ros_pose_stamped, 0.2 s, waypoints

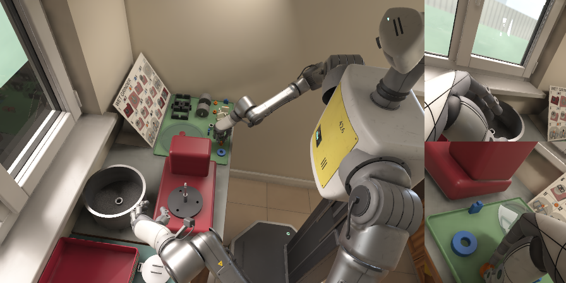R 411 -384 31, 0 0 -100, 90 43 0, 0, tips 17 39 135, 17 62 136, 7 47 80, -11 44 71. L 593 172 317, 8 -81 -58, -99 -2 -11, 35, tips 14 -25 134, 25 -76 135, 6 -76 135, -11 -77 131. Base. Camera 433 550 1101, 2 -65 -76, -99 -12 8
right_pose: {position: {x: 0.4109, y: -0.3840, z: 0.0312}, orientation: {x: 0.532, y: 0.847, z: 0.001, w: 0.001}}
right_gripper: {position: 0.0000}
right_thumb: {thumb_x: 0.0165, thumb_y: 0.0388, thumb_z: 0.1347}
right_index: {index_x: 0.0172, index_y: 0.0622, index_z: 0.1359}
right_middle: {middle_x: 0.0067, middle_y: 0.0470, middle_z: 0.0803}
right_ring: {ring_x: -0.0106, ring_y: 0.0438, ring_z: 0.0711}
left_pose: {position: {x: 0.5928, y: 0.1719, z: 0.3166}, orientation: {x: 0.614, y: -0.641, z: 0.362, w: 0.285}}
left_gripper: {position: 0.0347}
left_thumb: {thumb_x: 0.0144, thumb_y: -0.0253, thumb_z: 0.1340}
left_index: {index_x: 0.0248, index_y: -0.0759, index_z: 0.1354}
left_middle: {middle_x: 0.0063, middle_y: -0.0764, middle_z: 0.1351}
left_ring: {ring_x: -0.0111, ring_y: -0.0770, ring_z: 0.1313}
base: {forward: 0.0000, left: 0.0000, turn_left: 0.000}

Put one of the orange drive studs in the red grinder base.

right_pose: {position: {x: 0.4109, y: -0.3840, z: 0.0612}, orientation: {x: 0.532, y: 0.847, z: 0.001, w: 0.001}}
right_thumb: {thumb_x: 0.0176, thumb_y: 0.0498, thumb_z: 0.1307}
right_index: {index_x: 0.0192, index_y: 0.0512, index_z: 0.1319}
right_middle: {middle_x: 0.0067, middle_y: 0.0470, middle_z: 0.0763}
right_ring: {ring_x: -0.0106, ring_y: 0.0438, ring_z: 0.0681}
left_pose: {position: {x: 0.5890, y: 0.1614, z: 0.3166}, orientation: {x: 0.590, y: -0.614, z: 0.398, w: 0.340}}
left_gripper: {position: 0.0351}
left_thumb: {thumb_x: 0.0140, thumb_y: -0.0259, thumb_z: 0.1340}
left_index: {index_x: 0.0247, index_y: -0.0764, index_z: 0.1355}
left_ring: {ring_x: -0.0112, ring_y: -0.0774, ring_z: 0.1313}
base: {forward: -0.0002, left: -0.0001, turn_left: 0.000}
